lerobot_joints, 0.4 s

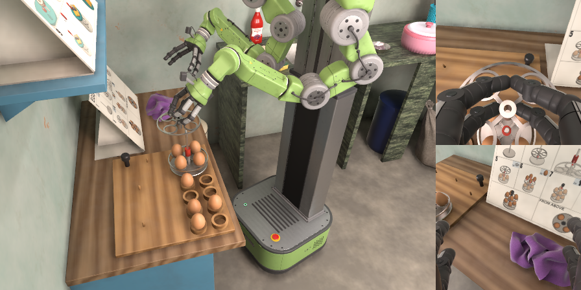R joints 70 -50 58 111 102 -125 72, 359 -347 231, 81 21 -55, 25 -97 0, 126, tips 18 -74 147, 18 74 147, -18 74 147, -18 -74 147. L joints -29 -33 78 75 15 -89 129, 552 -12 242, 71 -19 -68, -25 -97 0, 0, tips 18 8 143, 18 -5 142, -18 -16 145, -18 15 145. Torso joints 756. Base. Camera 930 852 884, -41 -65 -63, -84 54 -1
{"right_j1.pos": 69.7, "right_j2.pos": -50.4, "right_j3.pos": 58.3, "right_j4.pos": 111.0, "right_j5.pos": 102.1, "right_j6.pos": -125.4, "right_j7.pos": 71.5, "right_grip.pos": 100, "right_thumb_x.pos": 18.4, "right_thumb_y.pos": -73.8, "right_thumb_z.pos": 146.7, "right_index_x.pos": 18.4, "right_index_y.pos": 73.6, "right_index_z.pos": 146.7, "right_middle_x.pos": -18.4, "right_middle_y.pos": 73.6, "right_middle_z.pos": 146.7, "right_ring_x.pos": -18.4, "right_ring_y.pos": -73.6, "right_ring_z.pos": 146.7, "left_j1.pos": -28.9, "left_j2.pos": -32.9, "left_j3.pos": 78.3, "left_j4.pos": 75.3, "left_j5.pos": 15.3, "left_j6.pos": -88.7, "left_j7.pos": 128.8, "left_grip.pos": 0, "left_thumb_x.pos": 18.4, "left_thumb_y.pos": 7.6, "left_thumb_z.pos": 142.7, "left_index_x.pos": 18.4, "left_index_y.pos": -4.6, "left_index_z.pos": 141.7, "left_middle_x.pos": -18.4, "left_middle_y.pos": -15.6, "left_middle_z.pos": 145.3, "left_ring_x.pos": -18.4, "left_ring_y.pos": 14.9, "left_ring_z.pos": 145.4, "t1.pos": 756.1, "forward.pos": 0.0, "left.pos": 0.0, "turn_left.pos": 0.0}

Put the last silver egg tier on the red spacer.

{"right_j1.pos": 69.8, "right_j2.pos": -50.4, "right_j3.pos": 58.3, "right_j4.pos": 111.0, "right_j5.pos": 102.1, "right_j6.pos": -125.5, "right_j7.pos": 71.5, "right_grip.pos": 100, "right_thumb_x.pos": 18.4, "right_thumb_y.pos": -73.8, "right_thumb_z.pos": 146.7, "right_index_x.pos": 18.4, "right_index_y.pos": 73.6, "right_index_z.pos": 146.7, "right_middle_x.pos": -18.4, "right_middle_y.pos": 73.6, "right_middle_z.pos": 146.7, "right_ring_x.pos": -18.4, "right_ring_y.pos": -73.6, "right_ring_z.pos": 146.7, "left_j1.pos": -31.2, "left_j2.pos": -36.3, "left_j3.pos": 78.8, "left_j4.pos": 77.7, "left_j5.pos": 12.2, "left_j6.pos": -90.0, "left_j7.pos": 132.9, "left_grip.pos": 0, "left_thumb_x.pos": 18.4, "left_thumb_y.pos": 3.5, "left_thumb_z.pos": 141.0, "left_index_x.pos": 18.4, "left_index_y.pos": 0.5, "left_index_z.pos": 139.4, "left_middle_x.pos": -18.4, "left_middle_y.pos": 1.2, "left_middle_z.pos": 138.2, "left_ring_x.pos": -18.4, "left_ring_y.pos": -1.4, "left_ring_z.pos": 138.1, "t1.pos": 756.1, "forward.pos": 0.0, "left.pos": 0.0, "turn_left.pos": 0.0}
